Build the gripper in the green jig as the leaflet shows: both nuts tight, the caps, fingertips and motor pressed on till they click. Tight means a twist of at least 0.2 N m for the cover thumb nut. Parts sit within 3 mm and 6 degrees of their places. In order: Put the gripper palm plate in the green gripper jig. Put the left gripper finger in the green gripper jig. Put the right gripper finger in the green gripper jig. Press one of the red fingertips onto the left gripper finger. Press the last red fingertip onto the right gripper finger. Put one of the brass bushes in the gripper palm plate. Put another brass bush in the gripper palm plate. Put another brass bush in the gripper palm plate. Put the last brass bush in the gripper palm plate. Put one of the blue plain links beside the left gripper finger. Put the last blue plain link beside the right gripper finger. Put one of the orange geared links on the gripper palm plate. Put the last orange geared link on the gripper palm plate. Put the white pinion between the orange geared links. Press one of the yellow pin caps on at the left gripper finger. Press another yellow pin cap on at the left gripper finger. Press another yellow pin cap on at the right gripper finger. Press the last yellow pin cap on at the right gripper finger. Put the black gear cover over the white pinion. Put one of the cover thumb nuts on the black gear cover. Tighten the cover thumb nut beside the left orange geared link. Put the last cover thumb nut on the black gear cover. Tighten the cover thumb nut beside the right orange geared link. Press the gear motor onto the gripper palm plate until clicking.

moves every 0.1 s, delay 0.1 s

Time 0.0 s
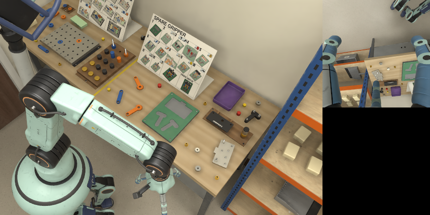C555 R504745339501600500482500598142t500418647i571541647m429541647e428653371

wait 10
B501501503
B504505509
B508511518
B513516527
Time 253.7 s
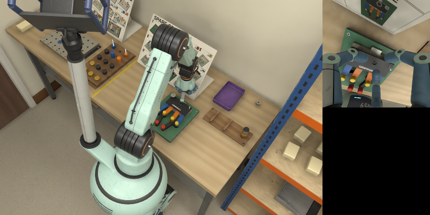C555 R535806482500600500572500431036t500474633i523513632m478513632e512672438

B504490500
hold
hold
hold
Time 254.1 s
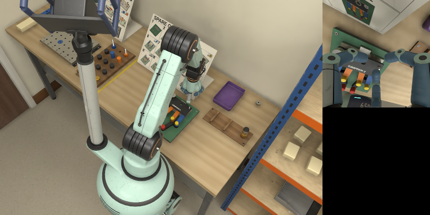C555 R541806480500600500572500431036t500474633i523513632m478513632e518672436

R500500500
hold
hold
hold
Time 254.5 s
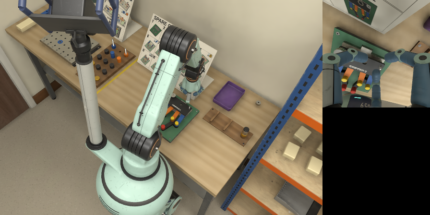C555 R540806481500600500572500431036t500474633i523513632m478513632e517672436

R511500496500494500500
R525501490500487500500
R540501484500480500500
R550501480500475500500
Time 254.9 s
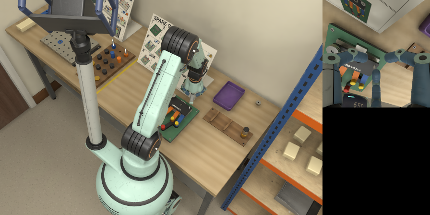C555 R545806479500600500579500438036t500474633i523513632m478513632e520672435

R557501478501471499500
R560501478501470499500
R560502479500469499500
R562502484500469498500
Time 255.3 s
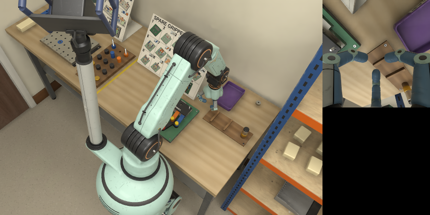C555 R569807469500600501597500475036t500474633i523513632m478513632e531675431

R562502495500469498500
R563501506500469498500
R562502517499469498500
R561502524499469498500
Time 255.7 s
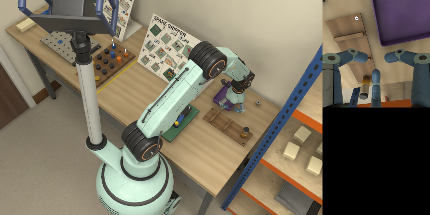C555 R596807467501600502598498521036t500474633i523513632m478513632e544685429

R560502527500468499500
R558503527500470499500
R550510524500473498500
R542518520501475498500
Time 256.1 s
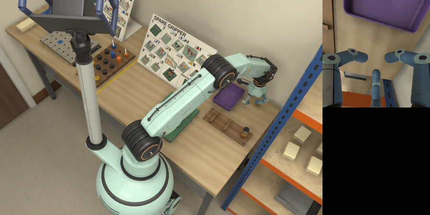C555 R622808477501600501578498563036t500474633i523513632m478513632e557706433

R528524513501481498500
R513527507501488498500
R503519503500494499500
R500508501500498499500
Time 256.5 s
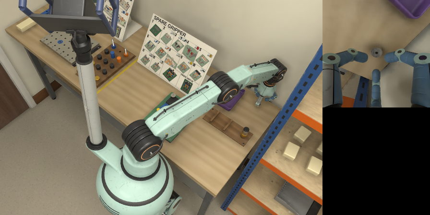C555 R635817483502600502556497582036t500474633i523513632m478513632e563731435

hold
hold
R498512501500500501500
R496522501499500502500
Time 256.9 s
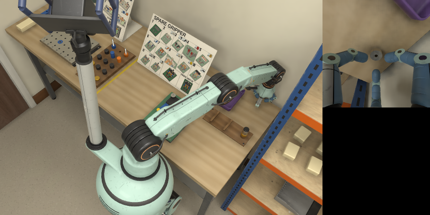C555 R635819483503600502555497584036t500474633i523513632m478513632e563732436

R497517501
hold
hold
hold
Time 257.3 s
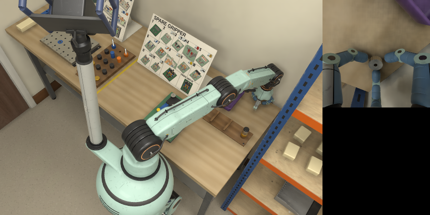C555 R634825483501600501555499584036t500474633i523513632m478513632e564738436

Rt500506500i495498501m505498501
Rt500512500i490495501m510495501
Ri490494500m510495500
Rt500501499i497498498m503498498
